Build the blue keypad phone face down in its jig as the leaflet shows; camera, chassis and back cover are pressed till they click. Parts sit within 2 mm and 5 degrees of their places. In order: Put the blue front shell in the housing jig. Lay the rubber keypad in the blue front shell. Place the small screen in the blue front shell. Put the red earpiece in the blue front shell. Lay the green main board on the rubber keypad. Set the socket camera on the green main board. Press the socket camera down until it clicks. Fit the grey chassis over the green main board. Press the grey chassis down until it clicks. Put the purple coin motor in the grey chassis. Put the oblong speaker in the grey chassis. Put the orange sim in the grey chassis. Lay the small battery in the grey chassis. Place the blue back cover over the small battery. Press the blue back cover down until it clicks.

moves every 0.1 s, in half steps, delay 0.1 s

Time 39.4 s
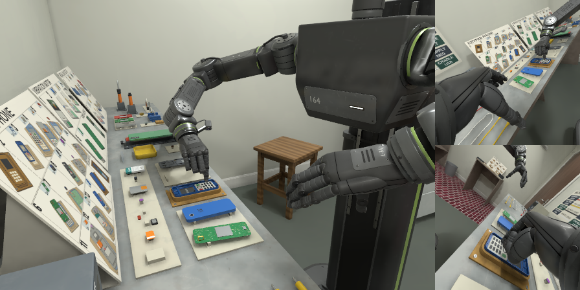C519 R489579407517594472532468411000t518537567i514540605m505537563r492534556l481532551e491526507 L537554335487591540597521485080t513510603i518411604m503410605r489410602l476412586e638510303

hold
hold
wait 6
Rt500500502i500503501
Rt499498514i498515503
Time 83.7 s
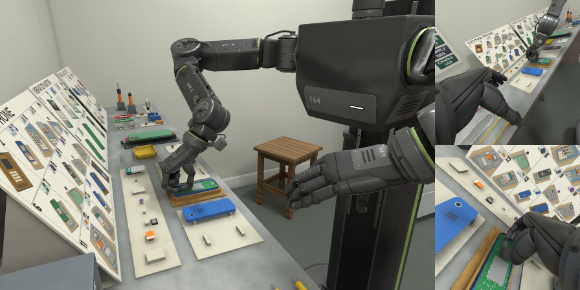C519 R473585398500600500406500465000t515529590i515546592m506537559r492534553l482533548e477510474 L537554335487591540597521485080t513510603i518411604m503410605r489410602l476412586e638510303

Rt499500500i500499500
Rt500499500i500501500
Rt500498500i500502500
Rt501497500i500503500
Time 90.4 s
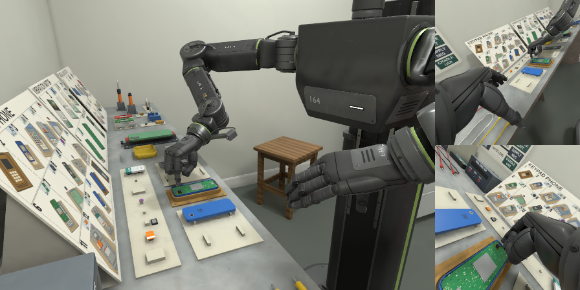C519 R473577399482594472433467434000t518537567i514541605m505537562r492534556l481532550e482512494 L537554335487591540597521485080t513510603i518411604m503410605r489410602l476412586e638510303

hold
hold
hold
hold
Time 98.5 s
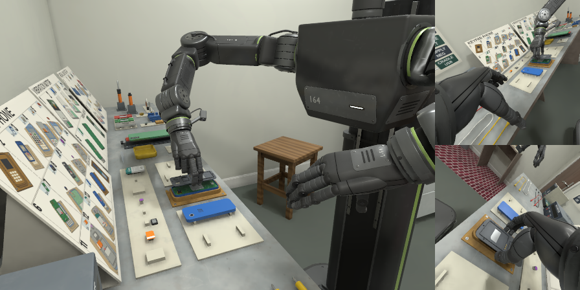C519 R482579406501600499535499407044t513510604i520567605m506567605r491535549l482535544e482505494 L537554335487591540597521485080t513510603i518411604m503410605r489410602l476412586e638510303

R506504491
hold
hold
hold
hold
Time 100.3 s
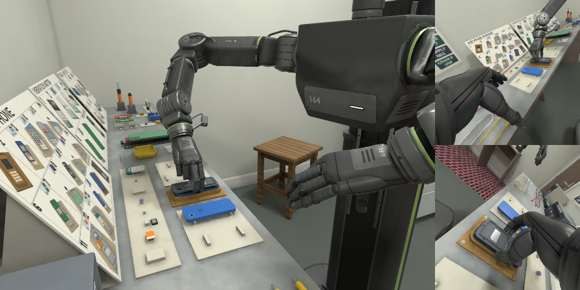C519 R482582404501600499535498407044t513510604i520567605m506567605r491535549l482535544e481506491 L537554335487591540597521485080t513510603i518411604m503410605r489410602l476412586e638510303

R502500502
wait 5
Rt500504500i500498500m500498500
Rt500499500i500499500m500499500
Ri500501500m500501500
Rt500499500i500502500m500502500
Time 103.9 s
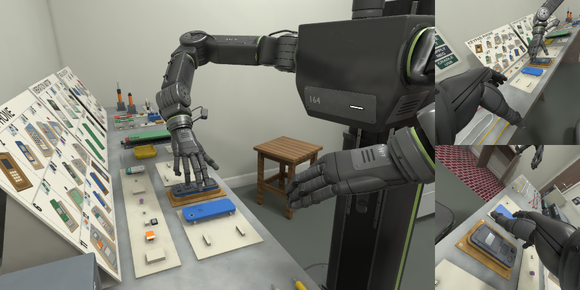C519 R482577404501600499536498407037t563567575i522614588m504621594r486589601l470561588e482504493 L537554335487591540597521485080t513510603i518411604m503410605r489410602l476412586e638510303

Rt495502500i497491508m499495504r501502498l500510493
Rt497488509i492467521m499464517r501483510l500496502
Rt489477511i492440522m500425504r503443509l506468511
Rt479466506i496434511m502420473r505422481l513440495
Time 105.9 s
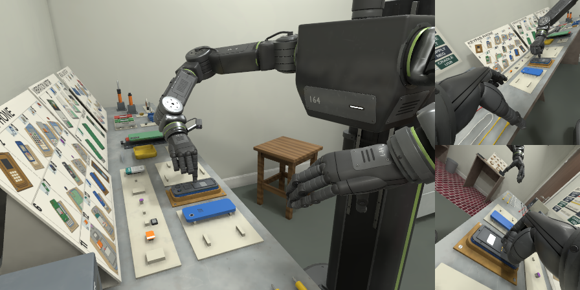C519 R482579405516595474532470410000t518537567i514540605m505537563r492534556l481532550e486517501 L537554335487591540597521485080t513510603i518411604m503410605r489410602l476412586e638510303

R502512500
R502510500e495500491
R500510500
R500510502
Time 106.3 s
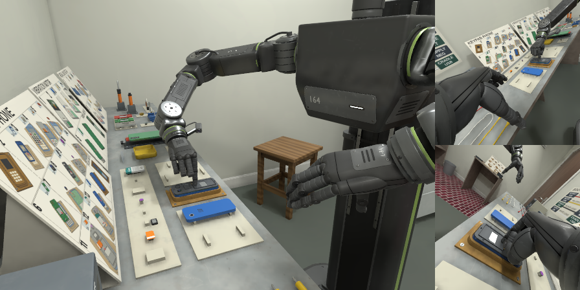C519 R482581405518594472531467411000t518537567i514540605m505537563r492534556l481532550e486519501 L537554335487591540597521485080t513510603i518411604m503410605r489410602l476412586e638510303

R500512502
R500516502
R502518500
R502522500
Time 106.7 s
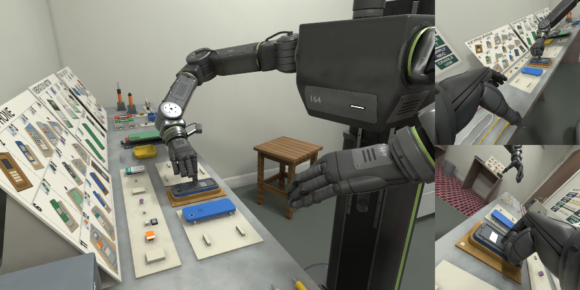C519 R482581405518594471531467411000t518537567i514540605m505537563r492534556l481532550e486518501 L537554335487591540597521485080t513510603i518411604m503410605r489410602l476412586e637510303

R502524502
hold
R500522502i500501500
R500516500
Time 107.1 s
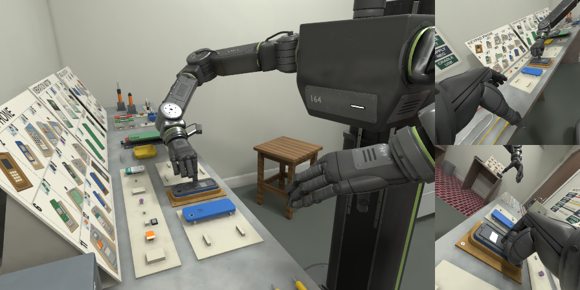C519 R482582405518594471531467411000t518537567i514540605m505537563r492534556l481532550e486519501 L537554335487591540597521485080t513510603i518411604m503410605r489410602l476412586e637510303

R500508500
R502498500
R502486502i500499500
R502474502
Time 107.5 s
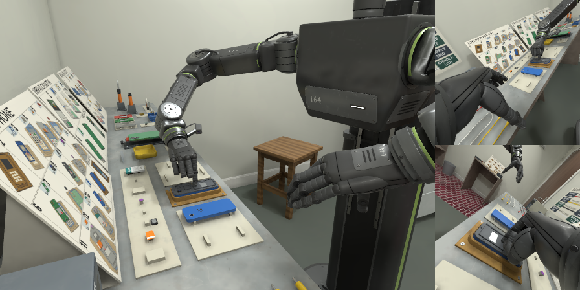C519 R482581404518594471531467411000t518537567i515541605m505537563r492534556l481532550e486519501 L537554335487591540597521485080t513510603i518411604m503410605r489410602l476412586e637510303

R502464502i500498500
R504466503i500499500
R504474501
R502484500
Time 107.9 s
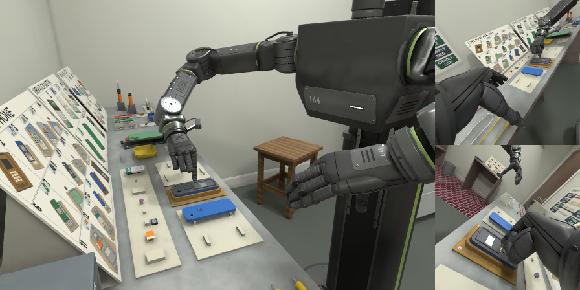C519 R482577405518594472531468411000t518537567i515540604m505537563r492534556l481532550e486517502 L537554335487591540597521485080t513510603i518411604m503410605r489410602l476412586e638510303

hold
hold
hold
Ri500501500
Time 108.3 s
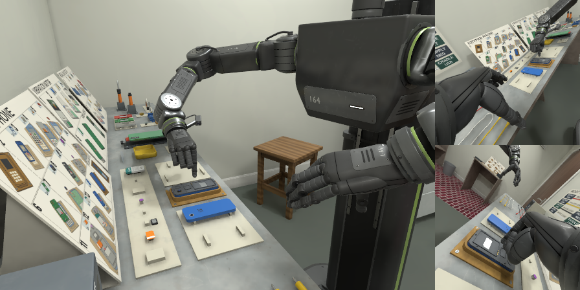C519 R482575405518594472531468411000t518537567i515539604m505537563r492534556l481532550e487516502 L537554335487591540597521485080t513510603i518411604m503410605r489410602l476412586e638510303

Rt500501506i499508502
Rt498493524i498525504
Rt496473536i497541502
Rt496458529i499543498l501501500
Rt497463514i500530496
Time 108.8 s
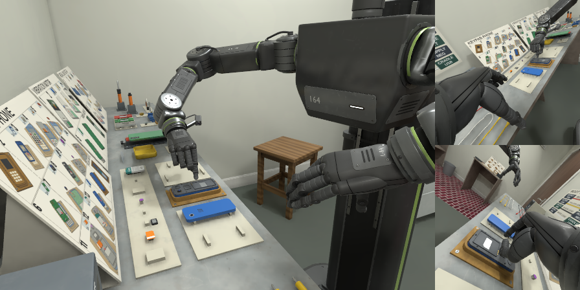C519 R482575405518594472531468411016t515524598i512567608m505537563r492534556l481532550e487516502 L537554335487591540597521485080t513510603i518411604m503410605r489410602l476412586e638510303

Rt499476501
Rt499488498
hold
hold
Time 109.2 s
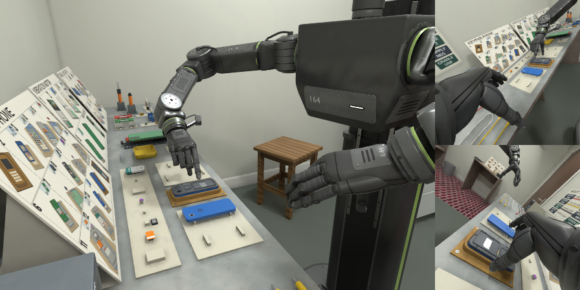C519 R482575405518594472531468411059t513491603i513588604m505537563r492534556l482533550e487516502 L537554335487591540597521485080t513510603i518411604m503410605r489410602l476412586e638510303

R487500494504502503500t500503501i500499500
R470504487509506506500t500509499i500494501
R445508476515512509500t500514495i500489497e476482455
R428512469521518510500t500515488i500486489e471474444
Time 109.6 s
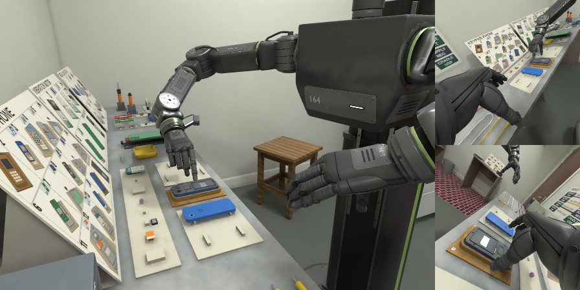C519 R479576403516595474530470409052t513496604i513584605m505537563r492534556l482533550e486516501 L537554335487591540597521485080t513510603i518411604m503410605r489410602l476412586e638510303

R411514462526522513500t500512488i500487487e466468427
R404516456528524515500t501511492i501490490e466468417
R406516457528522515500t501511496i501490496e469468409
R414514460526520515500t501509498i501490499
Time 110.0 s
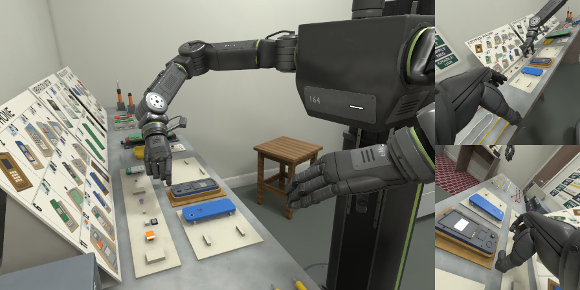C519 R465579398508599486521485403027t513512591i513567592m505537563r492534556l482533550e481512491 L537554335487591540597521485080t513510603i518411604m503410605r489410602l476412586e638510303

R428510469522518512500t501508500i501494500
R443506476516514511500t500504499i500496499m500500499r500500499l500500499
R460504485511510508500t499496500i500498500m500499500
R475502490507506505500t500498500i500496500
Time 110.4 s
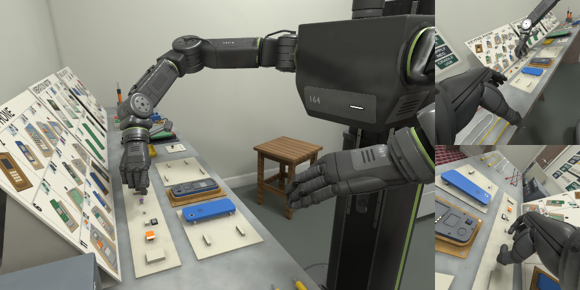C519 R454581393502600497513497401014t514521590i514559591m505537562r492534555l482533550e477508479 L537554335487591540597521485080t513510603i518411604m503410605r489410602l476412586e638510303

Rt500501500
R496500499502502502500
Rt501504500m500501500l500500501
Rt501506498i501493497m500501499l501500500
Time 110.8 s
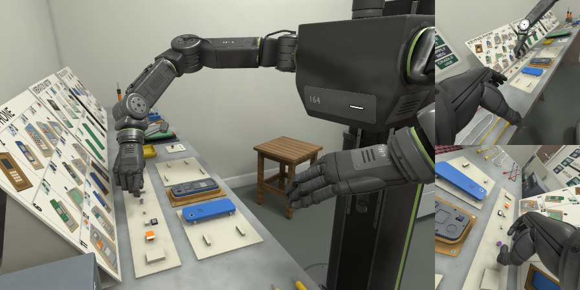C519 R451581392500600500511500401012t514521590i514556591m505536563r492534555l482533550e477507476 L537554335487591540597521485080t513510603i518411604m503410605r489410602l476412586e638510303

Rt500501500i500499500m500501500
Rt500503499i500496499
Rt500499501i499503501
Ri500502501
hold
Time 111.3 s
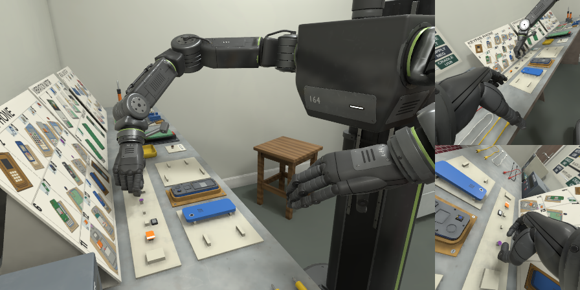C519 R451581392500600500510500401007t514525590i515553591m505537562r492534555l482533550e477507476 L537554335487591540597521485080t513510603i518411604m503410605r489410602l476412586e638510303

hold
R500508500
R500518500
R500526500
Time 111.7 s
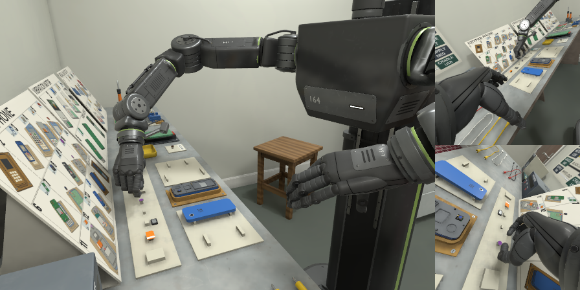C519 R451582392500600500510500401010t514524590i515555592m505537562r492534555l483533550e477507476 L537554335487591540597521485080t513510603i518411604m503410605r489410602l476412586e638510303

R502528502
R502522502
R502516502
R502508500
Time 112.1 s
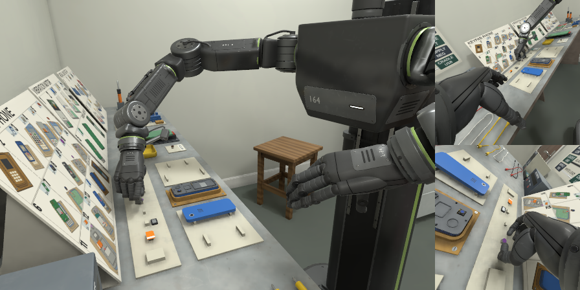C519 R451586392500600500510500401010t514524590i515555592m505537562r492534555l483533550e477510475 L537554335487591540597521485080t513510603i518411604m503410605r489410602l476412586e638510303

R502506500
hold
hold
R502500502
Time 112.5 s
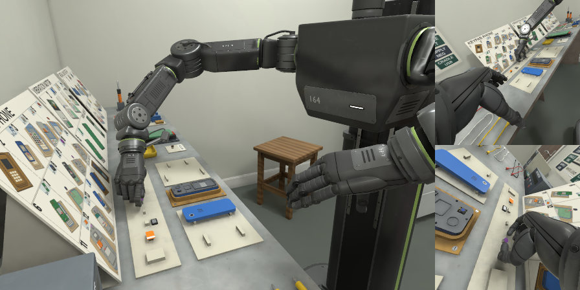C519 R451587392500600499510500401010t514524590i515555592m505537562r492534555l483533550e477511474 L537554335487591540597521485080t513510603i518411604m503410605r489410602l476412586e638510303

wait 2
Rt500505500i500495500
hold
Ri500495500
Ri501495500
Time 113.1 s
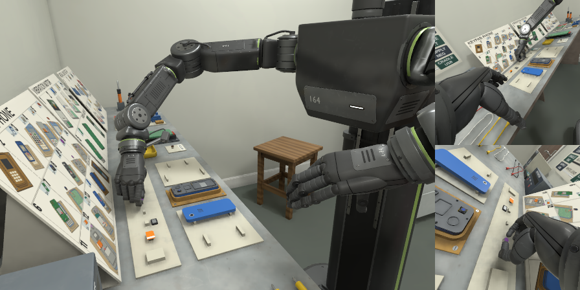C519 R451587392500600500510500401004t514527590i515551592m505537562r492534555l482533550e477511475 L537554335487591540597521485080t513510603i518411604m503410605r489410602l476412586e638510303

Rt500501500i501495500
Rt500501500i501495500
Rt500499500i500499499
Rt500501499i500498498m500500498r500500499l500500499
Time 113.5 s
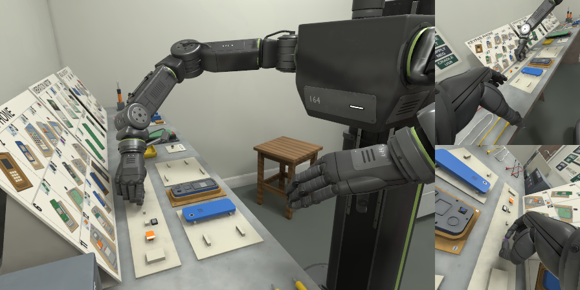C519 R451587392500600499510499401001t514528591i516547592m505537562r492534555l482533550e477511475 L537554335487591540597521485080t513510603i518411604m503410605r489410602l476412586e638510303

R502498500i500499498m500500497r500500498l500500498
R502492500t500503499i500497499r500500497
R502484500m500500497l500500498
R502474502
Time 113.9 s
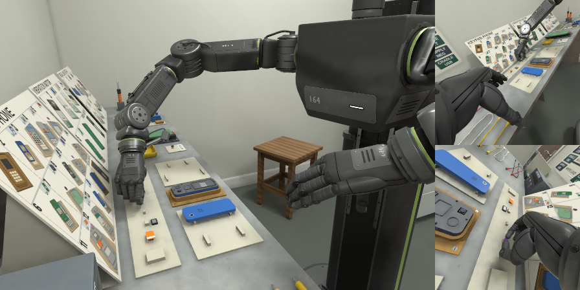C519 R451587392500600500510500401001t514528590i516546591m505537560r492534553l482533548e477511474 L537554335487591540597521485080t513510603i518411604m503410605r489410602l476412586e638510303

R509464506t501503499r500501499e503472509
R522456512r500501499l500501499
R541458523
R559470533
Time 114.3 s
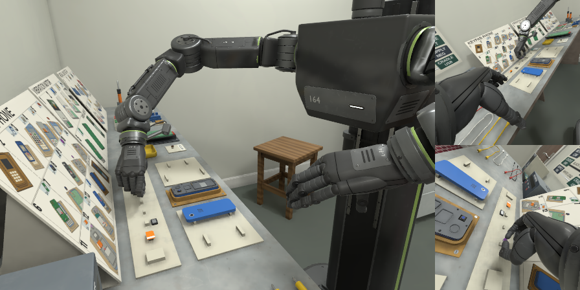C519 R453581393500600499510499401001t515528590i516546592m505537558r492534551l482534546e477507476 L537554335487591540597521485080t513510603i518411604m503410605r489410602l476412586e638510303

R572488539e513482553
R578506542e513496551
R573516537e512512547
R561520533500498498500
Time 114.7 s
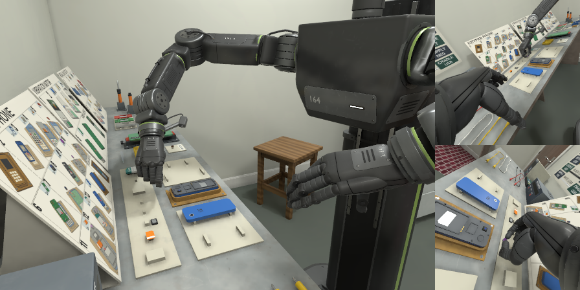C519 R463580398499600499510500401001t515528590i516546592m505537558r492535551l482534546e479503484 L537554335487591540597521485080t513510603i518411604m503410605r489410602l476412586e638510303

R544514524
R531510518e506512521
R519506509e504510513
hold
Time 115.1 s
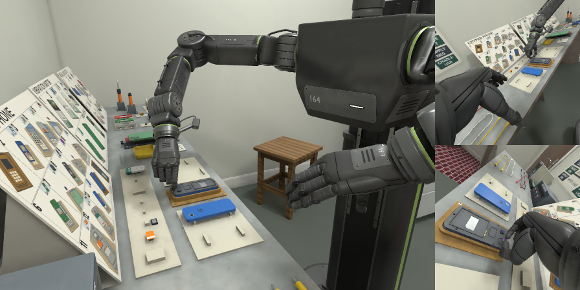C519 R470582402500600499511499401001t515528590i516546592m505537558r492535551l482534546e480505489 L537554335487591540597521485080t513510603i518411604m503410605r489410602l476412586e638510303

R506500503
hold
hold
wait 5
R500502500500500490500
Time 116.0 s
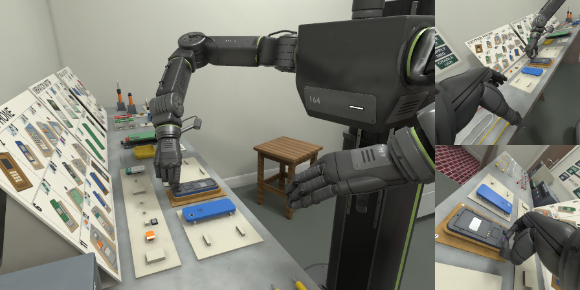C519 R471582402500600500511500401001t515528590i516546592m505537558r492535551l482534546e481506490 L537554335487591540597521485080t513510603i518411604m503410605r489410602l476412586e638510303

R498504500499500482500
R498506500499500482500
hold
R502504502
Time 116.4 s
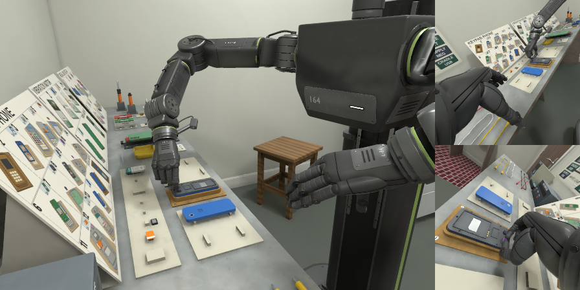C519 R471583402508600500511499401000t515529590i516546592m505537558r492535551l482534546e481508490 L537554335487591540597521485080t513510603i518411604m503410605r489410602l476412586e638510303

hold
hold
R502502500
hold
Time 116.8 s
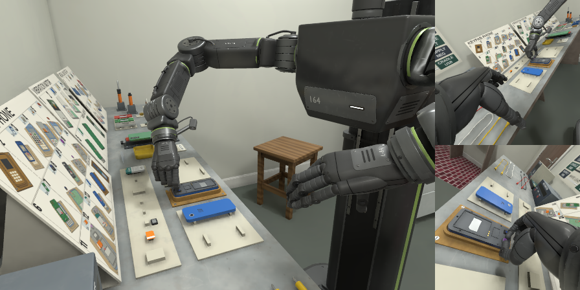C519 R471584402509600499511498401000t515529590i516546592m505537558r492535551l482534546e481509490 L537554335487591540597521485080t513510603i518411604m503410605r489410602l476412586e638510303

hold
hold
R502498502
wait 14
R500496502500500502500
R500496502501500504500
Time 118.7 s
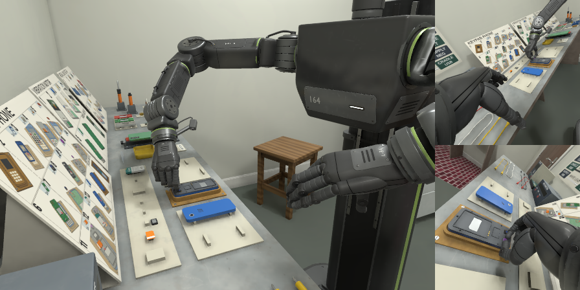C519 R471584402509600499511498401000t515529590i516546592m505537558r492535551l482534546e481509490 L537554335487591540597521485080t513510603i518411604m503410605r489410602l476412586e638510303

hold
R502498500
R502498500500500502500
hold
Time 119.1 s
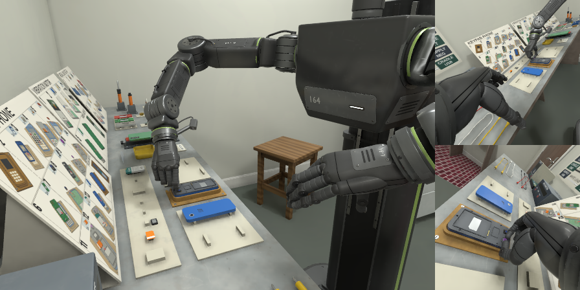C519 R471583402507600500511499401000t515529590i516546592m505537558r492535551l482534546e481508490 L537554335487591540597521485080t513510603i518411604m503410605r489410602l476412586e638510303

hold
hold
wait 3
Rt500502499i500499500
Rt499500500i500499500
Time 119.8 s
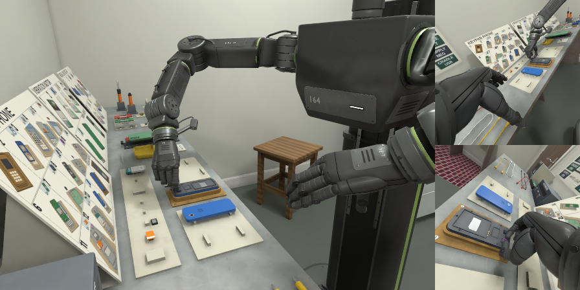C519 R471583402507600500511499401000t515529590i516546592m505537558r492535551l482534546e481508490 L537554335487591540597521485080t513510603i518411604m503410605r489410602l476412586e638510303

Rt500499500i500501500
Rt500498500i500502500
Rt501497500i500503500
Rt500495500i499508500m500500502r500500502l500500501
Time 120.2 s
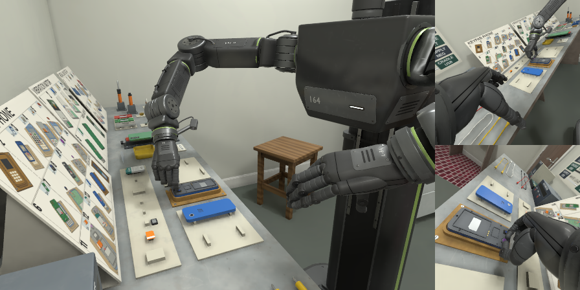C519 R471583402507600500511499401002t514528590i516547592m505537558r492535551l482534546e481508490 L537554335487591540597521485080t513510603i518411604m503410605r489410602l476412586e638510303

Rt500497500m500499503l500499502
Rt500499500m500499503l500499502
Rm500500502r500500502l501499502
Rm500500502l500500501
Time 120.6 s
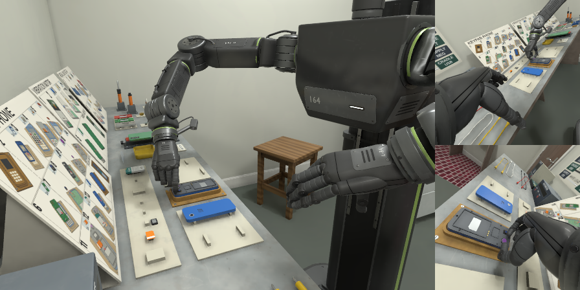C519 R471583402507600500511499401008t515524590i515555592m505536561r492534553l482533548e481508490 L537554335487591540597521485080t513510603i518411604m503410605r489410602l476412586e638510303

R502496502l500500501
R502492502m500500501r500500501l500500501
R502484502
R502476500r500499501
R502472500
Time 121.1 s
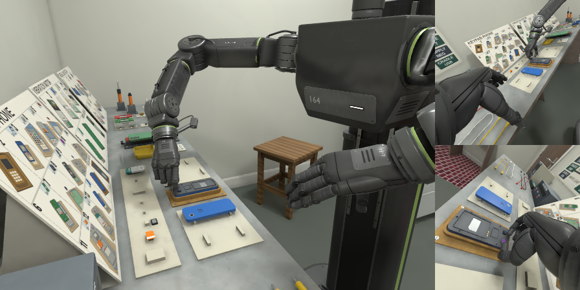C519 R471582402507600500511499401008t515524590i515555592m505536562r492534555l482533550e481508490 L537554335487591540597521485080t513510603i518411604m503410605r489410602l476412586e638510303

R502474500
R502482500
hold
hold
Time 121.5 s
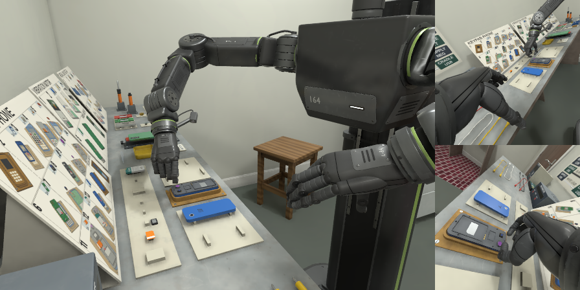C519 R471578402507600500511499401008t515525590i515555592m505536562r492534555l482533550e481506491 L537554335487591540597521485080t513510603i518411604m503410605r489410602l476412586e638510303

hold
R502498502
hold
R500498500t499497500i499503499
R496498487500498502500t499495500i499504499
R493498470500492502500
R487498447499486504500i500502500
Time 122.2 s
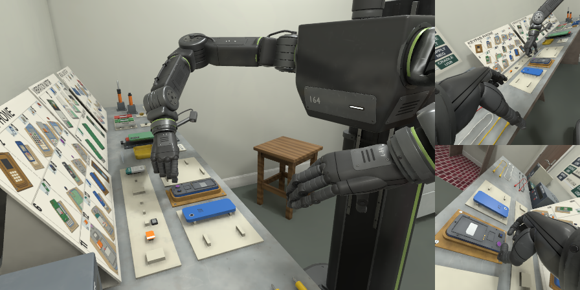C519 R471578402507600500511499401012t514522590i514557591m505536562r492534555l482533550e481506491 L537554335487591540597521485080t513510603i518411604m503410605r489410602l476412586e638510303

R482498430499482506500
R477500413499478506500e478512407
R474500404499474508500
R476510404499474508500
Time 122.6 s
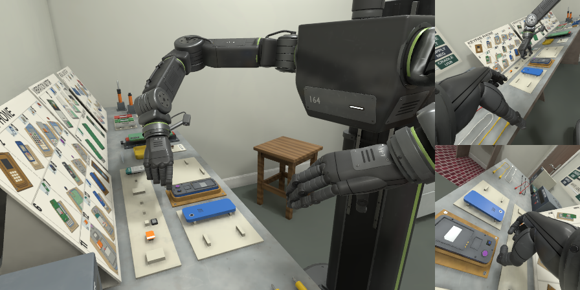C519 R468578392505600500520499402015t514520590i514559591m505536562r492534555l482533550e478508481 L537554335487591540597521485080t513510603i518411604m503410605r489410602l476412586e638510303

R479518413499476508500
R484522430499482506500
R487520445499486504500
R492514464497490504500
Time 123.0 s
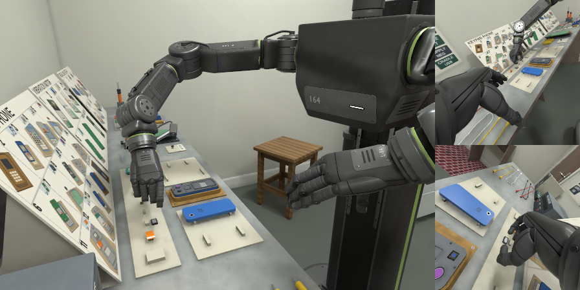C519 R464580378501600501533500406015t514520590i514559591m505536562r492534555l482533550e476512465 L537554335487591540597521485080t513510603i518411604m503410605r489410602l476412586e638510303

R494508477
hold
hold
hold
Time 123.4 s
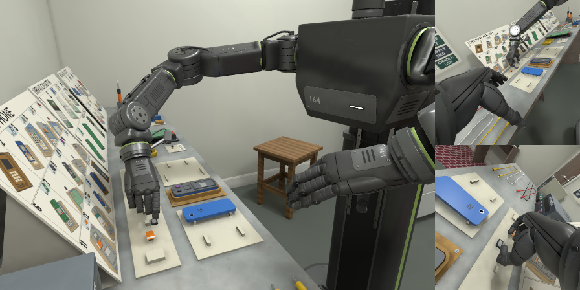C519 R463582372500600500537500407015t514520590i514559591m505536562r492534555l482533550e476515459 L537554335487591540597521485080t513510603i518411604m503410605r489410602l476412586e638510303

hold
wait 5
R500508502502500500500
R500518502
R502526502
